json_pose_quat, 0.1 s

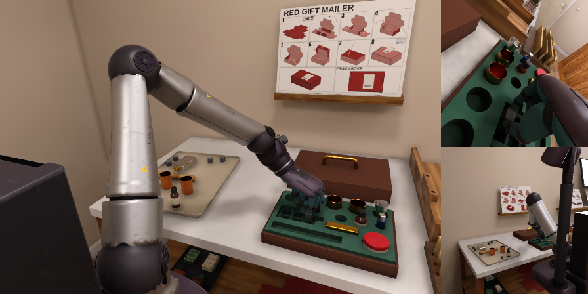R 469 -228 49, 0 -9 -100, -3 -100 9, 8, tips 15 30 124, 15 60 126, 6 45 62, -10 43 55, -22 42 50. Base. Camera -203 -313 521, 82 42 -39, 42 -90 -7
{"arm": {"position": [0.469, -0.228, 0.049], "rotation": [0.043, 0.999, -0.017, 0.000], "gripper": 0.008, "thumb": [0.015, 0.030, 0.124], "index": [0.015, 0.060, 0.126], "middle": [0.006, 0.045, 0.062], "ring": [-0.010, 0.043, 0.055], "little": [-0.022, 0.042, 0.050]}, "base": [0.000, 0.000, 0.000]}

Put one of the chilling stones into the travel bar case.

{"arm": {"position": [0.469, -0.228, 0.050], "rotation": [0.034, 0.999, -0.017, -0.001], "gripper": 0.011, "thumb": [0.015, 0.027, 0.124], "index": [0.015, 0.063, 0.126], "ring": [-0.011, 0.044, 0.055], "little": [-0.021, 0.041, 0.051]}}
